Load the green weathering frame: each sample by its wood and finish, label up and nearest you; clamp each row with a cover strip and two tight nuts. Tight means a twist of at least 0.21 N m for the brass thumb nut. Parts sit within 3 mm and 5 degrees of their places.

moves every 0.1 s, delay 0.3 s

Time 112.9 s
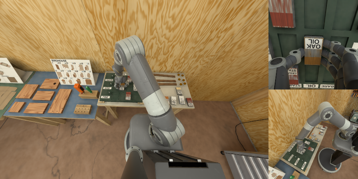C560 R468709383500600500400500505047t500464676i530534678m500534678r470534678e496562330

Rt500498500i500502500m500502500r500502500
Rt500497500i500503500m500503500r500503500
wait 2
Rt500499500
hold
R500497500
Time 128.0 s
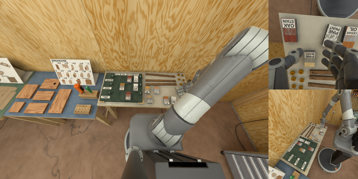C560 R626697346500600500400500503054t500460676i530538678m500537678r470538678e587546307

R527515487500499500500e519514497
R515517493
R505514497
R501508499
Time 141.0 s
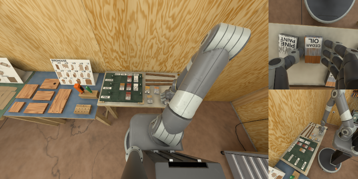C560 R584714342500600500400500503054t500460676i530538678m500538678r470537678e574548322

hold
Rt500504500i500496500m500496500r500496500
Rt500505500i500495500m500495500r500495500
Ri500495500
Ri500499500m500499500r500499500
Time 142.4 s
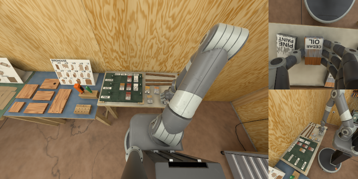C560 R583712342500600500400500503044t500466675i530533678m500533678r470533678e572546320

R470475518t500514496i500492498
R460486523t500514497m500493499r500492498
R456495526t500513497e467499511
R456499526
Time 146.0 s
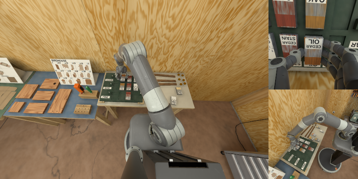C560 R470706410500600500400500505045t500465676i530533678m500533678r470533678e501573340

R500505500
R500504500
R500503500
R500503500
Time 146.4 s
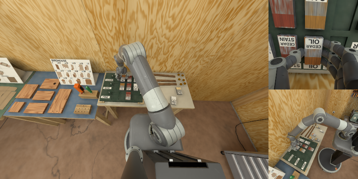C560 R469708410500600500400500505045t500465676i530533678m500533678r470533678e500575341

hold
R501501500
hold
hold
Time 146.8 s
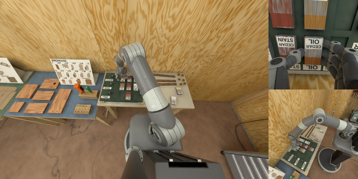C560 R469709410499600500400499505045t500465676i530533678m500533678r470533678e500575341

Rt500506499i500496499m500497499r500496499
Rt500499500i500499500m500499500r500499500
Rt500498500i500502500m500502500r500502500
Rt500497500i500503500m500503500r500503500
Ri500504500m500504500r500503500
Rt500498500r500502500
hold
Rt500498500i500502500
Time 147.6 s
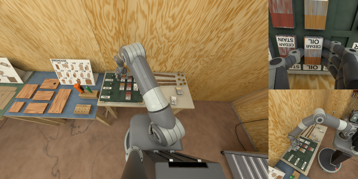C560 R470709410499600500400499505050t500462676i530535678m500536678r470536678e500575341

Ri500502500
R500500500i500502500m500501500
R500497500
R500493500e496496497
R502485499
R505477497
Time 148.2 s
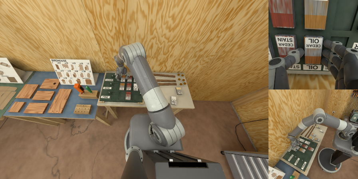C560 R470709410500600500400500505053t500461676i530537678m500537678r470537678e500575341

R517474493r500501500
R531478485
R542486479499501499500
R547493476
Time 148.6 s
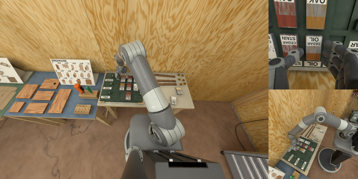C560 R471702409499600501400499505054t500460676i530538678m500538678r470537678e502568338

R549498476499502500500
R550500476
R550500476
R549500475500502499500
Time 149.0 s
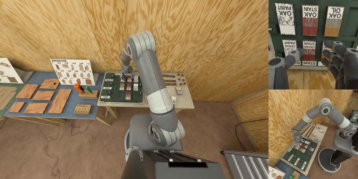C560 R490697400500600501400500506054t500460676i530538678m500538678r470537678e513556333

R549500475
R549500476499502500500e523487491
R550500476
R550500476499502500500
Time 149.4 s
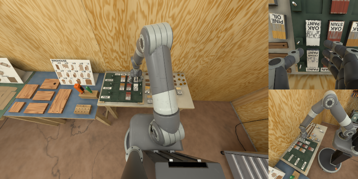C560 R514697387500600501400500509054t500460676i530538678m500538678r470537678e524548329

R549499476
R549500475500501499500
R549500475500502499500
R549500476
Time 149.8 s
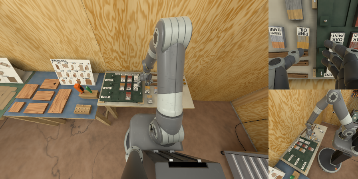C560 R536696376499600500401499511054t500460676i530538678m500538678r470537678e536543325

R550500476499502500500
R550500476
R549500476500501499500
R549500475500502499500
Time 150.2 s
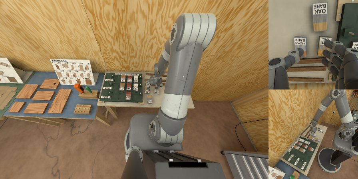C560 R555697366500600500401500513054t500460676i530538678m500538678r470537678e549540320

R549500476e525498489
R549500476499502500500e525500489
R548501476e526501489
R547504477500502500500e527503490
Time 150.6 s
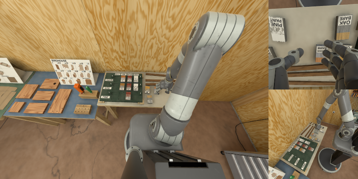C560 R580697354500600500401500516054t500460676i530538678m500538678r470537678e561538315

R540509480e526507495
R529515486500501499500e523510502
R516516492500502499500e516511506
R506514497
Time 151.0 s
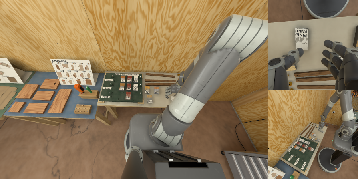C560 R599699344499600500402499518054t500460676i530538678m500538678r470537678e574540310

R501509499
R500504500
hold
hold
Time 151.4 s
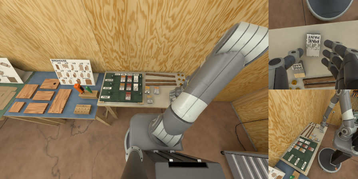C560 R604705342500600500402500520054t500460676i530538678m500538678r470537678e579544313

R500504500
R500509500
R500514500
R500516500
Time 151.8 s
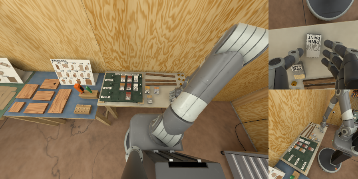C560 R604705342500600500402500520054t500460676i530538678m500538678r470537678e579545313

R499515500
R500512501
R500509500
R500505500
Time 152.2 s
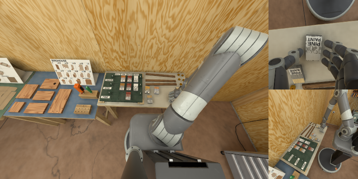C560 R604712342500600500402500520054t500460676i530538678m500538678r470537678e583549317

R500502500
R500501500
hold
hold
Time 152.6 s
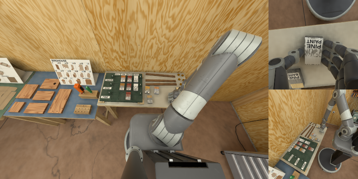C560 R604715342500600500402500520054t500460676i530538678m500538678r470537678e584552318

Rt500504500i500496500m500496500r500496500
Rm500495500r500495500
Rt500504500i500495500
Ri500499500m500499500r500499500
Rt500512497i500495499m500495499r500495499
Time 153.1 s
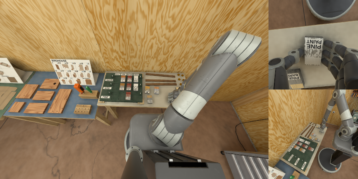C560 R604715342500600500402500520051t500462676i530536678m500536678r470536678e584552319

Rt500521494i500491498m500490498r500490498
R500499500t500524492i500488497m500488497r500488497
R500496500t500522493i500487497m500487497r500487497
R500491500t500520494
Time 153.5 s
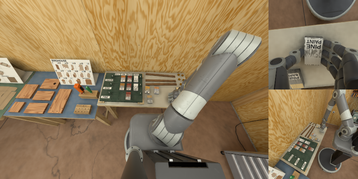C560 R604715342500600500402500520045t500466675i530534678m500534678r470534678e584552319

R500483500t500518495i500488497m500488497r500488497
R498475500t500517496i500489498m500489498r500489498
R490469501t500516496i500490498
R479467502500499500500t500516496m500490498r500490498
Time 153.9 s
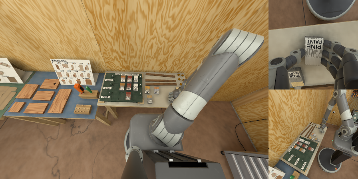C560 R604711342500600500402500520044t500466675i530534678m500534678r470533678e582549316

R465475504499498500500t500515496i500491498m500491498r500491498
R454486504499498500500i500492498m500492498r500492498
R449495505t500514496
R448498506500498501500t500513497i500493499
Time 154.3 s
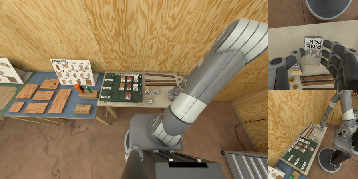C560 R592697343500600500402500518045t500465675i530533678m500533678r470533678e571539310

R448500505500498501500
R448500505500498500500
R448500505500498500500m500493498r500493498e466498506
R448500505500498501500e467499504
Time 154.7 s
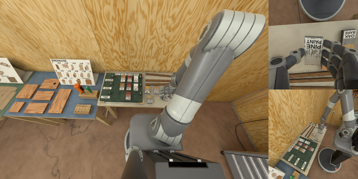C560 R572696345500600500401500516045t500465675i530533678m500533678r470533678e558536311

R449500505500498501500e470500503
R449500506500497500500
R448500506
R448500505500498501500
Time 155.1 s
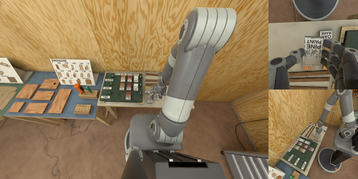C560 R549697348500600500401500513045t500465675i530533678m500533678r470533678e543535314

R449500505500498501500
R449500505500498501500
R450503505500498501500
R453507504500498501500
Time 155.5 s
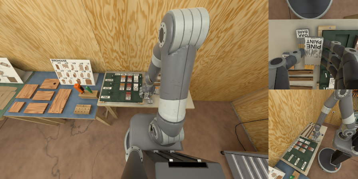C560 R523697351501600500400501510045t500465675i530533678m500533678r470533678e528536314

R465513504500498500500
R479518503500498500500
R491517501500498501500
R498511500
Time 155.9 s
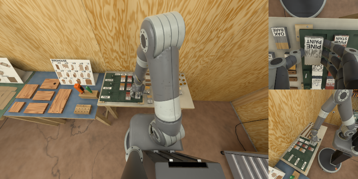C560 R507700353501600500400501507045t500465675i530533678m500533678r470533678e516540316

R501505500
hold
hold
hold
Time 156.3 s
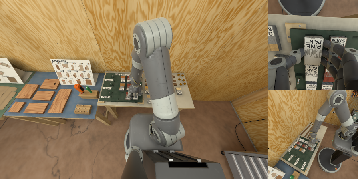C560 R504706353500600500400500505045t500465675i530533678m500533678r470533678e514544321

R500502500
R500504500500499500500
R500505501
R500505501
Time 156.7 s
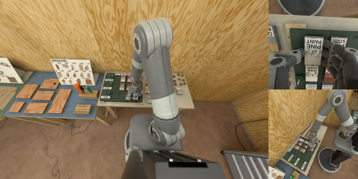C560 R504706353500600500400500505045t500465675i530533678m500533678r470533678e514544321

R500505500
R500505500
R500504500
R500503500
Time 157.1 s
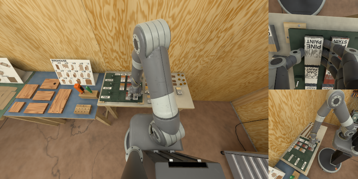C560 R504709353500600500400500505045t500465675i530533678m500533678r470533678e514546323

hold
hold
Rt500510498i500494499m500494499r500494499
Rt500503500i500498500m500498500r500498500
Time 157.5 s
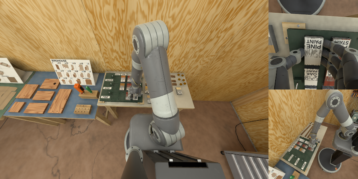C560 R504710353500600500400500505045t500465675i530533678m500533678r470533678e514547324

Rt500499500i500501500m500501500r500501500
Rt500498500i500502500m500502500r500502500
R501500500500499500500t500497500i500503500m500503500r500503500
Ri500503500
R500500500m500502500r500502500
hold
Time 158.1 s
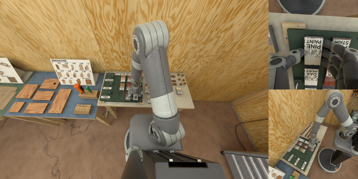C560 R504709353500600500400500504050t500462676i530535678m500535678r470535678e514546324

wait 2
R500499500
R500495500
R501489500
R504481502
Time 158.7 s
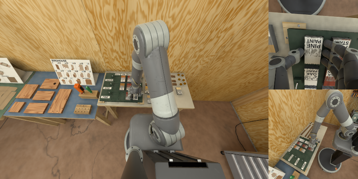C560 R504709353500600500400500504052t500461676i530537678m500537678r470537678e514546324

R509476505r500501500
R521477514500501500500t500499500e515487488
R534482522500502500500m500501500
R541490527500503500500
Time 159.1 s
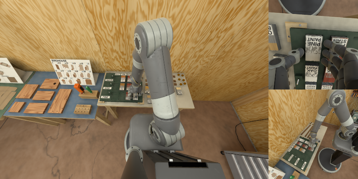C560 R506702355500600500400500504053t500461676i530537678m500537678r470537678e517541319

R545497530500503500500
R544503529500503500500
R541506527500504499500
R532512520500504499500
